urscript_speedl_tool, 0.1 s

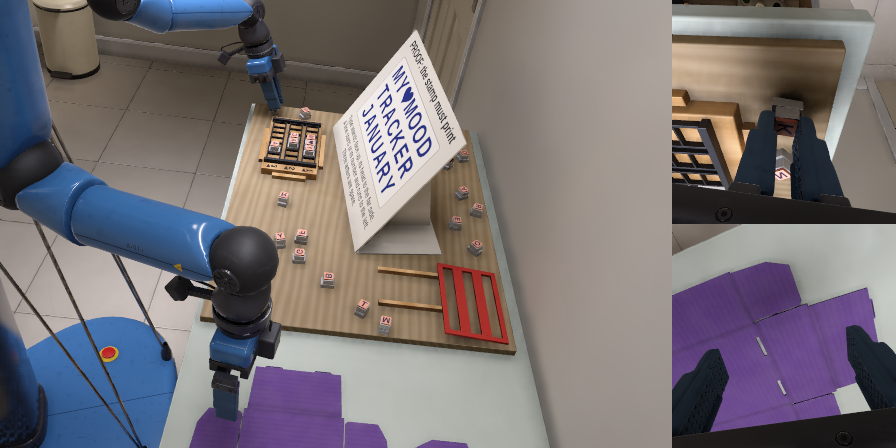R -40 712 470, 0 100 0, 22 0 98, 94. L -48 790 1295, 33 94 -7, 21 0 98, 17. Base. Camera 839, 8 67 74, 99 -12 0

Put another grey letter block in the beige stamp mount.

speedl(in_tool([0.000, 0.000, 0.000, 0.00, 0.00, 0.00]), a=5) # right
rq_move(0) # right
speedl(in_tool([-0.044, -0.012, -0.093, -0.09, 0.00, -0.25]), a=5) # left
rq_move(255) # left
set_base([0.000, 0.000, 0.00])
